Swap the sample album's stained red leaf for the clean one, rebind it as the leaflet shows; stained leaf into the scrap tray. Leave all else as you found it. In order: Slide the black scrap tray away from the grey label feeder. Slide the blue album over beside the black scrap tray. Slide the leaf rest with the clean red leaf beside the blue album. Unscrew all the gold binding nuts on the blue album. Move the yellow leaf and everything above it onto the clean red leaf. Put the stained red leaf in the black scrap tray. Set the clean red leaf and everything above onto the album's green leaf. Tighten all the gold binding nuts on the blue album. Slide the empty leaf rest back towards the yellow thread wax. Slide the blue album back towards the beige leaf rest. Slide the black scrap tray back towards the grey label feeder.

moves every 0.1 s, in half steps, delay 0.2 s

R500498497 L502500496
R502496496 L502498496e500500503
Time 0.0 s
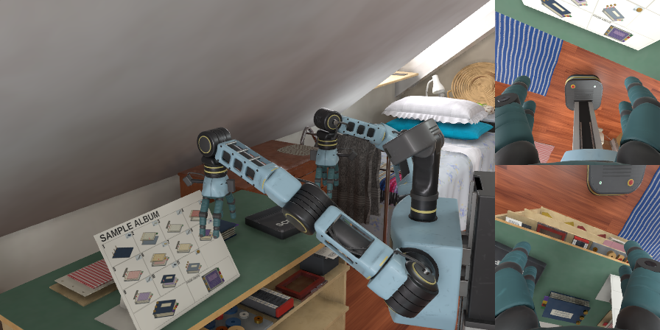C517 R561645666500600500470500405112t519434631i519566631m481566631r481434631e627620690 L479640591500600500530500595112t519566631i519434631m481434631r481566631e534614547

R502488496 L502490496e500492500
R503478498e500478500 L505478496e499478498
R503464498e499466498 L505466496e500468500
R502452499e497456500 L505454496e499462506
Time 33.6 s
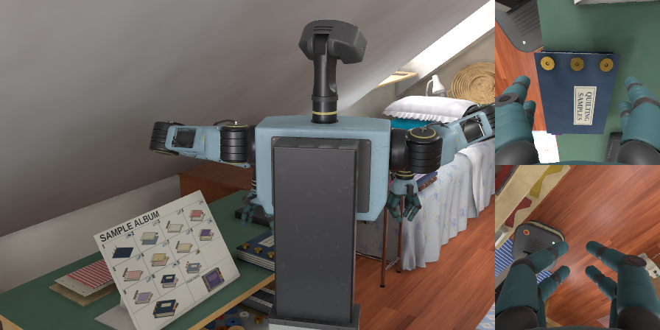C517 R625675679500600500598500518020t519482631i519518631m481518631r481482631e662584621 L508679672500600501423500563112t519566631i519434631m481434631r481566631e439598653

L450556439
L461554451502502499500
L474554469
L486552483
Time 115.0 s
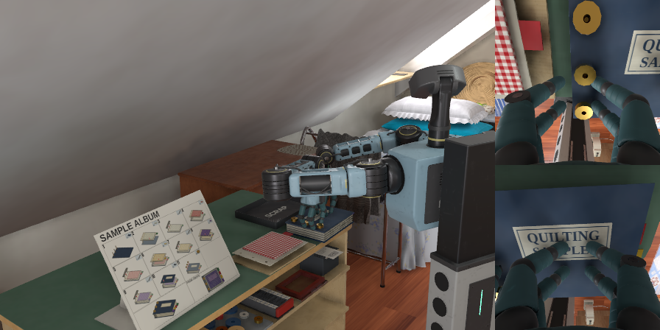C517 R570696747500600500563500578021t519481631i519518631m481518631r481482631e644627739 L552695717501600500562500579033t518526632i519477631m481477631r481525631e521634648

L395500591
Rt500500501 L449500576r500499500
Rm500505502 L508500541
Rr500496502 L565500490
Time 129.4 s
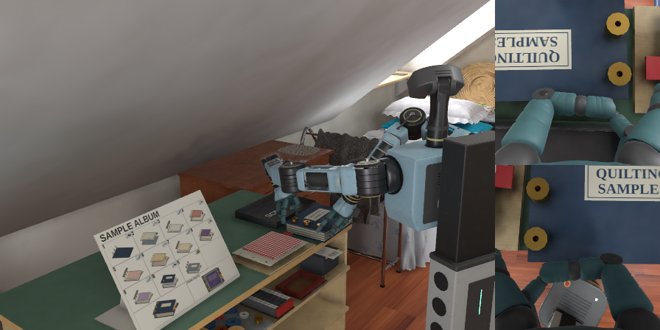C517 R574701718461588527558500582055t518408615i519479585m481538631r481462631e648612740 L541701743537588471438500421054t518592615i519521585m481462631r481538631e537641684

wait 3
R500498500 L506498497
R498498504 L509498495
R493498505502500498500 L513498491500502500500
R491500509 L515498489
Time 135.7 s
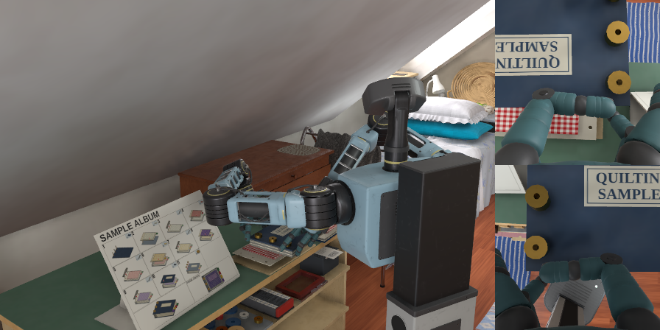C517 R538685650463589527558500581055t518408615i519479585m481538631r481462630e606600683 L509684672536589472439500421054t518592615i519521585m481462631r481538630e480636611

Lm500500501
hold
Lr499500500
Lr499500501
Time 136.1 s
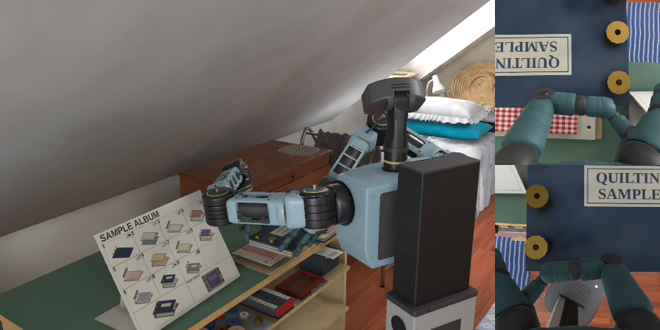C517 R537685650463589527558499581055t518408615i519479585m481538631r481462630e606601683 L508684671537589472439500421054t518592615i519521585m481462630r481538630e480636611

Lr499500501
Lr499500501
Lr499499500
R495500508 L511502493r499499500
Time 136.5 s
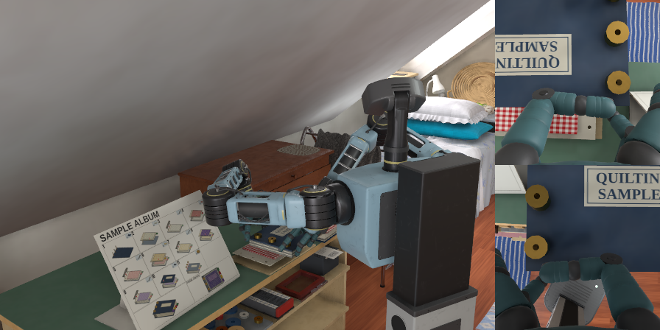C517 R538685650463589527558499581055t518408615i519479585m481538631r481462630e606601683 L508684672537589472439500421054t518592615i519521585m481462631r481538631e480636611

R495506508 L511510493m500501500r499499500
R495512508 L511518493m500500499
R495518506 L511522493m500500499
R495516506 L511522493m500499500
R495510506 Lm500500501
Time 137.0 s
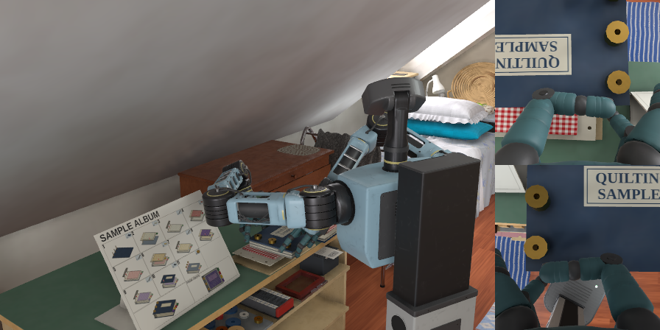C517 R538686650463589527558499581055t518408615i519479585m481538631r481462630e606601683 L508685672536589472439500421054t518592615i519521585m481462631r481538631e480636611

hold
hold
hold
R489498513 L506502501
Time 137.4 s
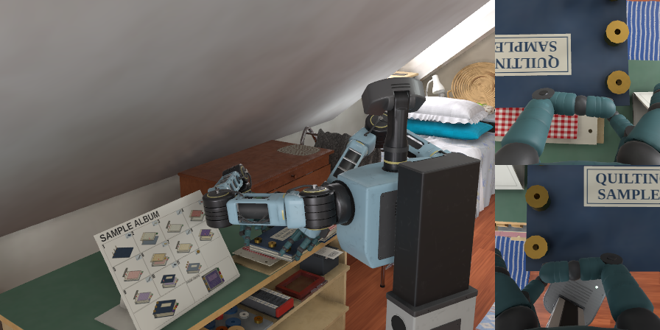C517 R538688650463589527558499581055t518408615i519479585m481538631r481462630e605602683 L508688671537589472439500421054t518592615i519521585m481462631r481538631e480637611

R482500520 L499504508498504498500
R469504533502502502500 L488508521498506498500
R459508544 L479512534
R448512553502504504500 L469514545498508498500
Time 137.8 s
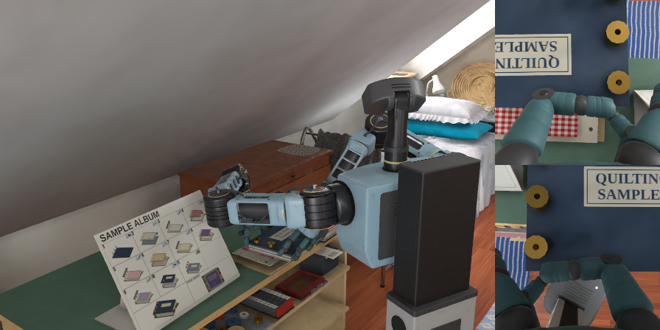C517 R537689650463589527558499581055t518408615i519479585m481538631r481462630e605603683 L508689672536589472439500421054t518592615i519521585m481462631r481538631e481637612

R444514559502504504500 L465516551
R444514561504504504500 L463518553500508500500
R446514557504504504500 L467518549500508500500
R455516548 L474520538
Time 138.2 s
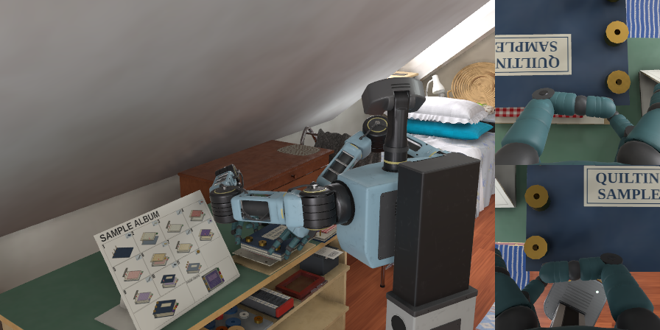C517 R529692658464589528560500580055t518408615i519479585m481538631r481462630e603606683 L500691681536588470437500423054t518592615i519521585m481462631r481538631e485638620

R466518537 L485522527
R479518526 L495524512
R488518515 L504522502
R493514509 L509518495
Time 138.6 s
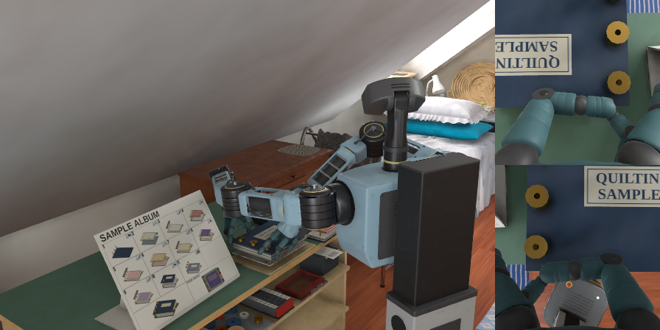C517 R523694665465589529562499578055t518408615i519479585m481538631r481462630e601610683 L495694688535588470435500424054t518592615i519521585m481462631r481538631e492638630

R495508508 L511512493
R495504508e501514506 L511506493
R495500508502500502500 L511502493498504498500
hold
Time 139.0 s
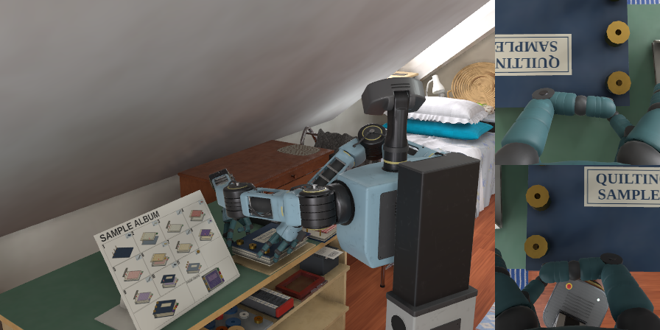C517 R522698666464589529562500578055t518408615i519479585m481538631r481462630e600612683 L494698689535589470435500424054t518592615i519521585m481462631r481538631e494639631

hold
hold
R495498508 L511500493
R495500508 L511504493
R495502508
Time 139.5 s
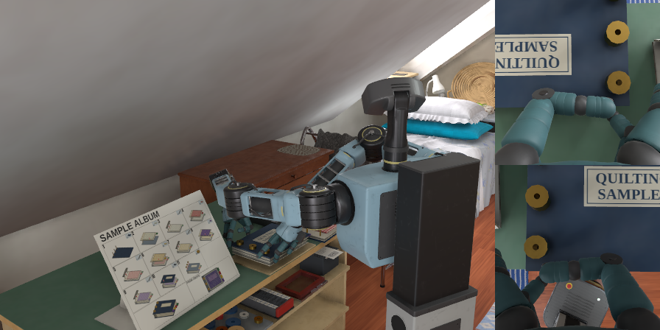C517 R522698666465589529562500578055t518408615i519479585m481538631r481462630e601614684 L494698689535589470435500424054t518592615i519521585m481462631r481538631e494640632

L511506493
R495500508
hold
hold
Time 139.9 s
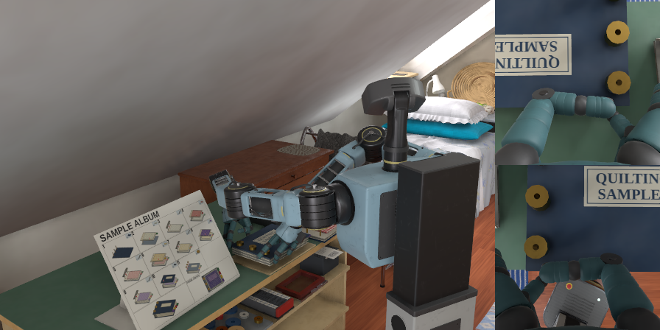C517 R522699666465589529562500578055t518408615i519479585m481538631r481462630e600614683 L494699689535589470435500424054t518592615i519521585m481462631r481538631e494640632

hold
R500496504 L507500495
R504496500 L502500498
R510496497 L496500504
R515496491502498502500 L493498507
R515488491 L493488507500500500500
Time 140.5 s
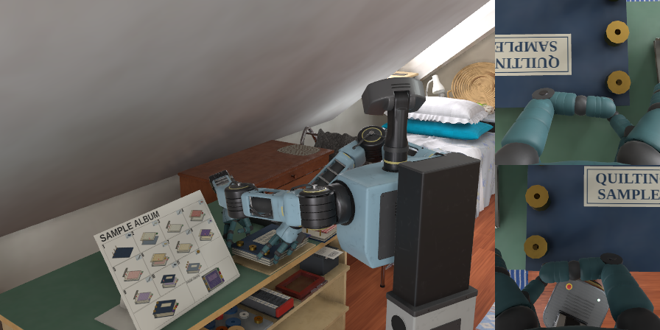C517 R522699666464589529563500578055t518408615i519479585m481537631r481462630e600614683 L494699689535589469434500424054t518592615i519521585m481462631r481538631e495640632

R511476493 L498476504
R507460495 L498460500
R507446495 L500446500
R513436493 L506434497500498500500
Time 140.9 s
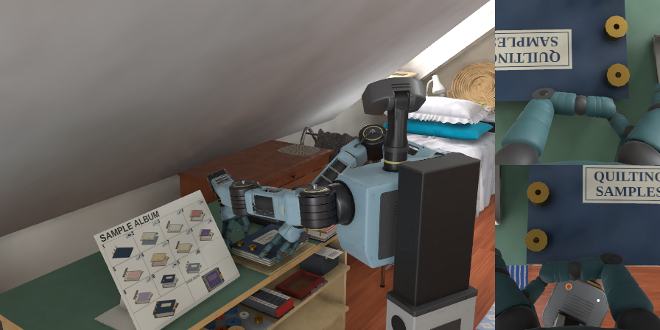C517 R524697665463588529562500579055t518408615i519479585m481538631r481462630e601612684 L492698691536588469434500425054t518592615i519521585m481462631r481538631e498639635

R521434494 L515430495500496500500
R529442493500502500500 L523438492500494500500
R531454493 L525450490500494500500
R523470494 L521468492
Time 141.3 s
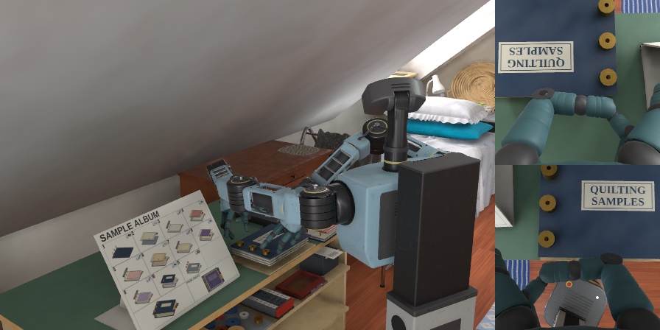C517 R525688664463588529562500579055t518408615i519479585m481538631r481462630e604607685 L493688691536588469435500424054t518592615i519521585m481462631r481538631e495635634

hold
hold
hold
hold
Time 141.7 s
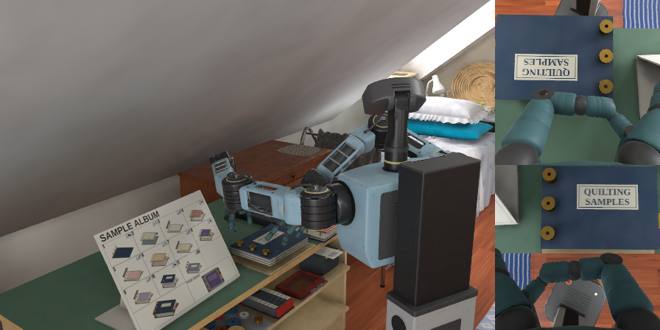C517 R529682663463588530562500578055t518408615i519479585m481538631r481462630e608604686 L495682690536588470437500422054t518592615i519521585m481462631r481538631e493633631

hold
hold
B502494500
B506485501
B511474502
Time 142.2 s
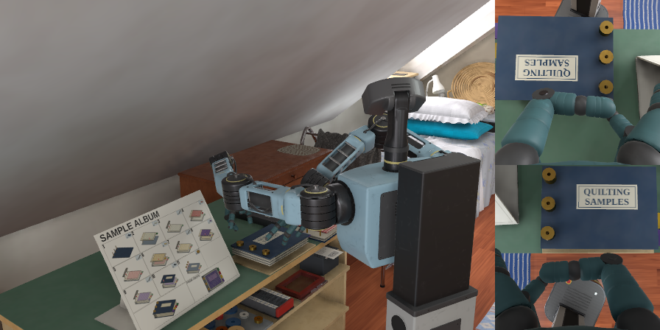C517 R529682663464588530562500578055t518408615i519479585m481538631r481462630e608604686 L496682690537588470437500422054t518592615i519521585m481462631r481538631e493633631

B516464502
B519456503
B522449503
B524444504
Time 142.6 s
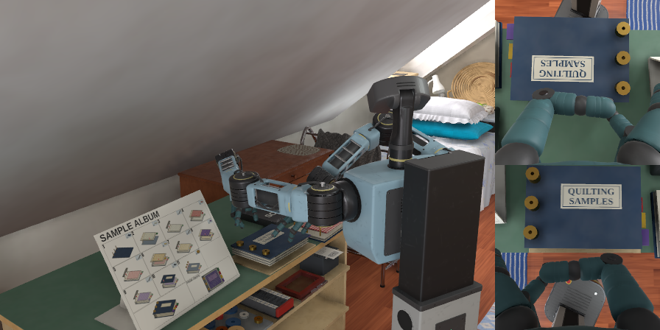C517 R536682671464588530562499578055t518408615i519479585m481538631r481462630e615603695 L502682697537588471437500422054t518592615i519521585m481462631r481538631e500633640

B525441504
B525440504
B525441503
B524445503
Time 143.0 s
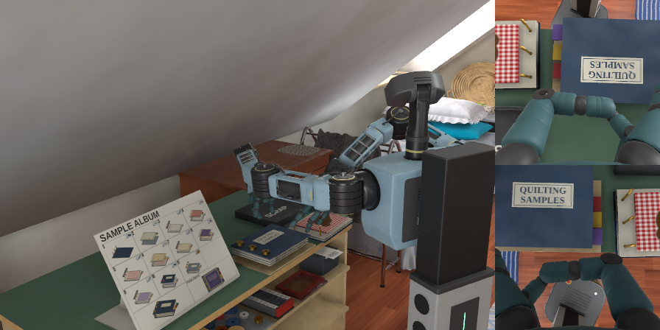C517 R552682690463588529561500579055t518408615i519479585m481538631r481462630e630604714 L518682716537588471438500421054t518592615i519521585m481462631r481538631e516633658

B522450503
B519456503
R500498496 B515464503
B511474502
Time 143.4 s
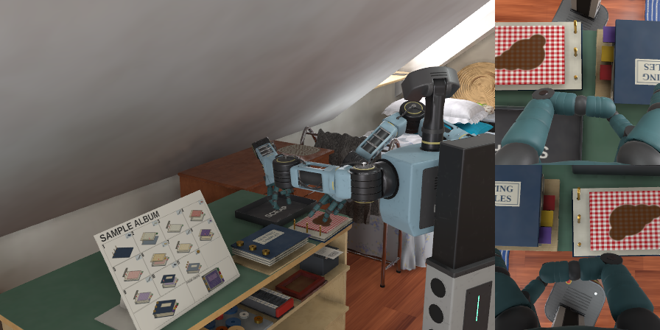C517 R568682710463588529560500580055t518408615i519479585m481538631r481462630e646604735 L534682736537588471439500421054t518592615i519521585m481462631r481538631e532633677

B507484501
hold
hold
hold
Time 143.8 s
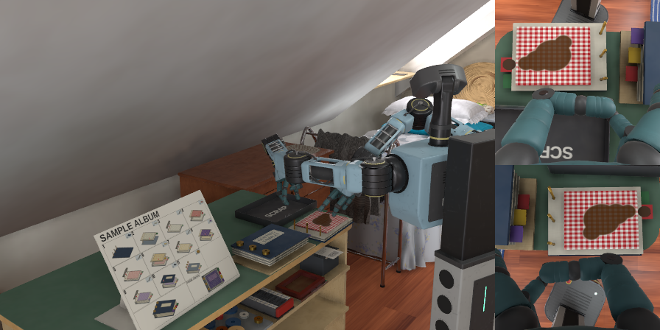C517 R577682720462588528560500580055t518408615i519479585m481538631r481462630e654603745 L542682746537588471439500420054t518592615i519521585m481462631r481538631e540633686

hold
hold
R504506501 L504506499
R503514496 L503512496
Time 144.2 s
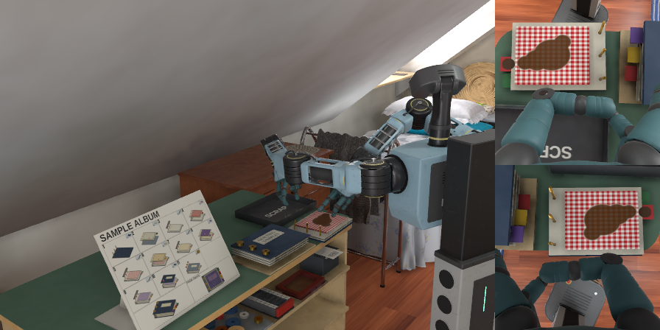C517 R576682719463588529560499580055t518408615i519479585m481538631r481462630e654604745 L541682745538588472440500420054t518592615i519521585m481462631r481538631e540633686

R499520492 L501518494
R499520494 L501518494
R501514496 L501514494
hold
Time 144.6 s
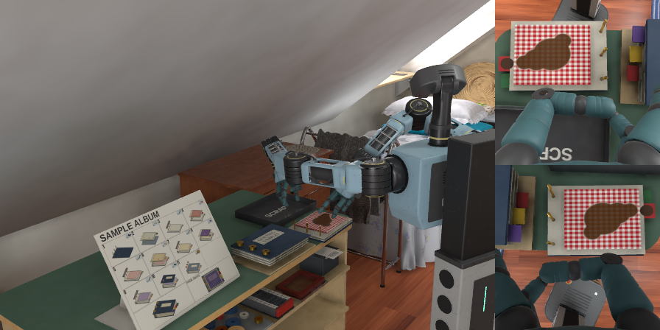C517 R576683719463588528560500580055t518408615i519479585m481538631r481462630e653604745 L542683745537588472439500420054t518592615i519521585m481462631r481538631e540634686

hold
hold
hold
hold
R511502510 L511502508503498504500
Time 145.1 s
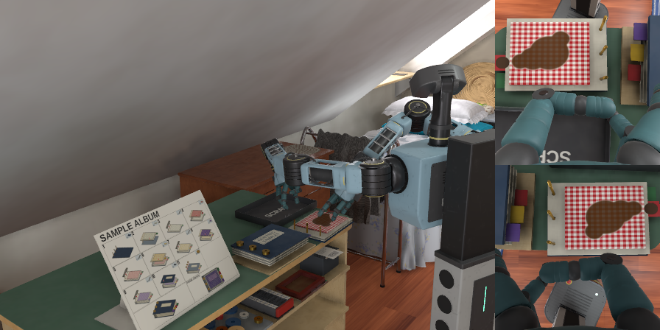C517 R575685719463588528560500580055t518408615i519479585m481538631r481462630e652605745 L541685744537588472439500420054t518592615i519521585m481462631r481538631e540635686

R519506521 L522506519507498509500
R535512539498500502500 L537514537512500518500
R545518554 L549520553517500522500
R550524561 L555526558519500525500
R547530559500502500500 L551532553519500525500
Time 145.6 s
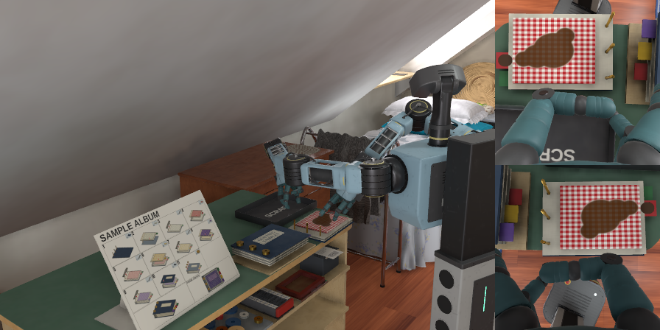C517 R578686722462588528560500580055t518408615i519479585m481538631r481462630e655605747 L544687747534591475440500420054t518592615i519521585m481462631r481538631e540635686

R533536543 L539538537514498518500
R519542525 L525542522
R507546511 L515546508505500505500
R503548504 L506548501
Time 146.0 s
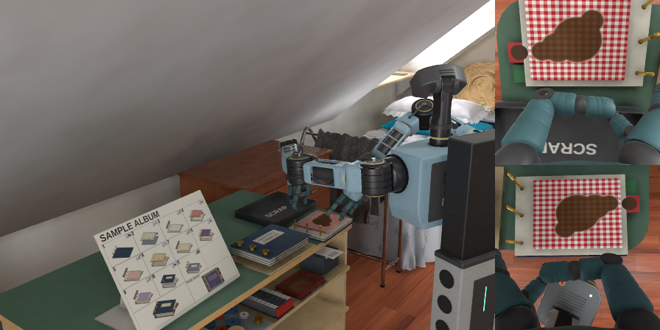C517 R585691731462588528560501580055t518408615i519479585m481538631r481462630e662606753 L551692757521596483440499420054t518592615i519521585m481462631r481538631e543636689

R500542502 L506544497
R500536502 L504536497
R500526500 L504526497
R502518498 L503518496
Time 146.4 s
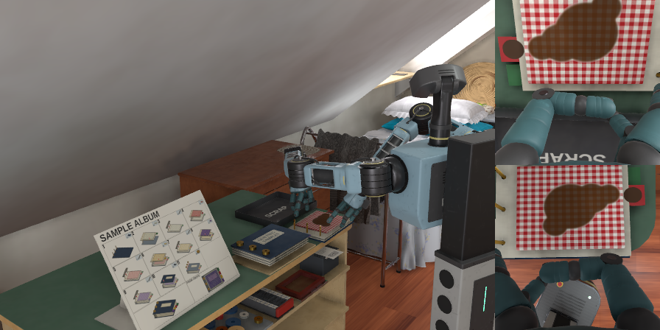C517 R586699733462588528561500580055t518408615i519479585m481538631r481462630e661611754 L553700758519597485440500420054t518592615i519521585m481462631r481538631e544639690

R502510498
hold
hold
hold
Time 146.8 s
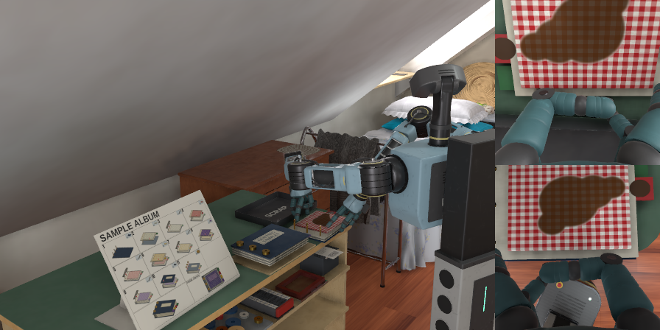C517 R585703733462588528561500580055t518408615i519479585m481538631r481462630e660613754 L553704758519597485440500420054t518592615i519521585m481462631r481538631e544641689

hold
hold
hold
R500498500
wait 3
R500500500 L506498497
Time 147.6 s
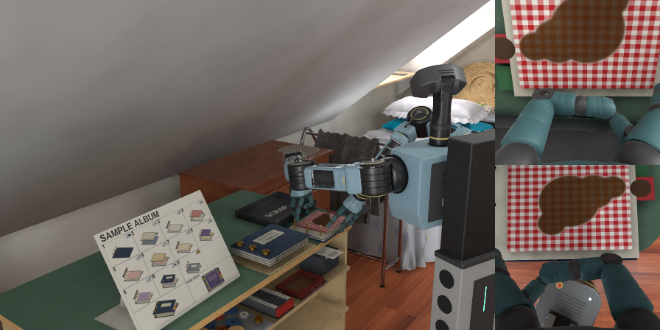C517 R585703733462588528561500580055t518408615i519479585m481538631r481462630e659613754 L553704758519597486440500420054t518592615i519521585m481462631r481538631e544641689

R496500503 L511498493
R491498507e495498495 L513498490
R489498509 L516498488
R491496507 L513498490
R496494503500498500500 L511494493
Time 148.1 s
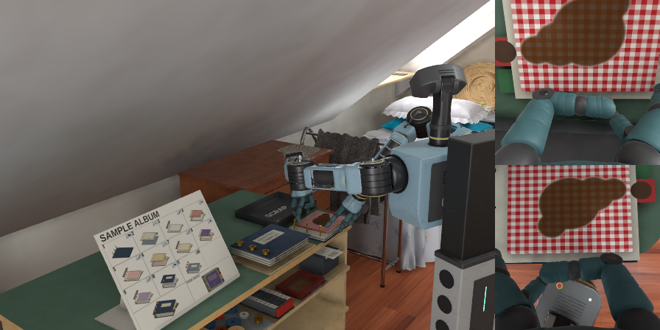C517 R584703734462588528561500580055t518408615i519479585m481538631r481462630e659613753 L554704757519597486440500420054t518592615i519521585m481462631r481538631e543641689

R498488502 L507488495r500501500
R499482504 L507482495
R499472504 L507472495
R499462504 L506464497
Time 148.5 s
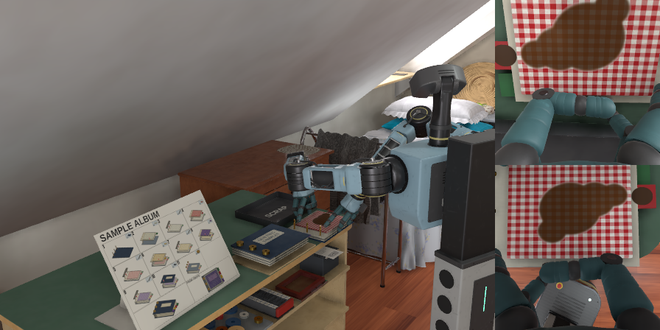C517 R583703734463589528560500580055t518408615i519479585m481538631r481462630e659613753 L555704756519597486440500420054t518592615i519521585m481462631r481538631e542641688

R497456504 L506456497498500498500
R498452502 L506452497
R498450502 L506452497
R497452504 L507452495
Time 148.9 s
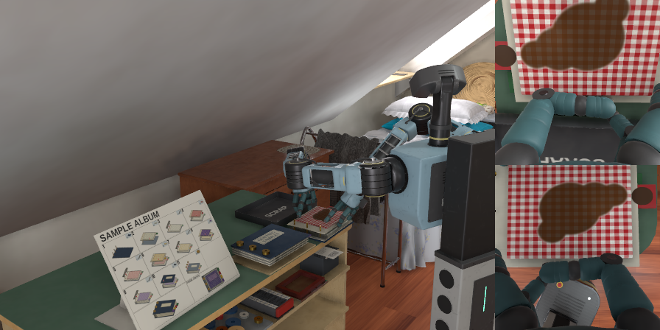C517 R583698735463589527560500580055t518408615i519479585m481538631r481462630e661610753 L555699756519597486440500420054t518592615i519521585m481462631r481538631e542638687

R494458501 L503458494
R490466501502498502500 L497466490500498500500
R474476495502496502500 L480478481500496500500
R461486489502492502500 L463488473500492498500
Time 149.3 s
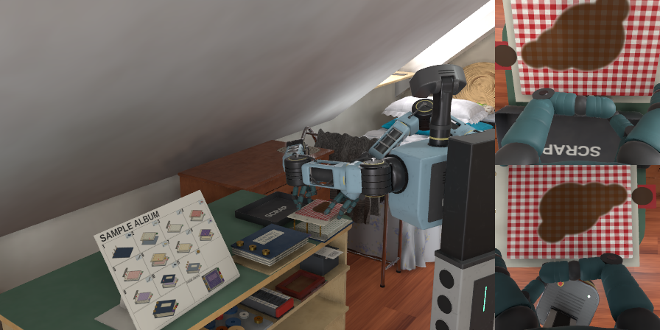C517 R583690734463589527560500580055t518408615i519479585m481538631r481462630e663606753 L555691756519597486440500420054t518592615i519521585m481462631r481538631e541635687

R450494483502488500500 L450496465498488498500
R442496482502488502500 L443498460498488498500
R440496480502486502500 L439500460498486500500
R438498480502486502500 L439498458498486500500
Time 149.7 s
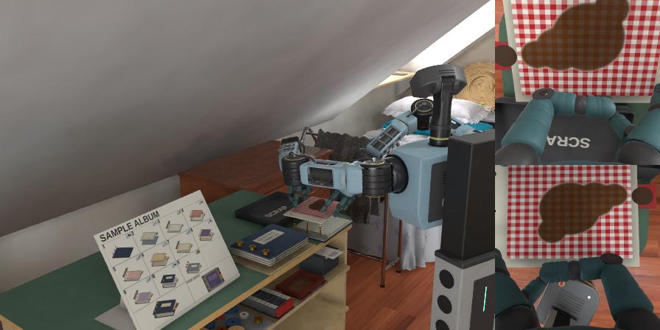C517 R578687732462589526556500583055t518408615i519479585m481538631r481462630e660606751 L549688753520597487444500417054t518592615i519521585m481462631r481538631e538634683

R438498480500486502500 L439500458498486500500
R440498480500486502500 L441498460498488500500
R450496483499490504500 L452500465498490500500
R463496489501492504500 L467498473500492500500
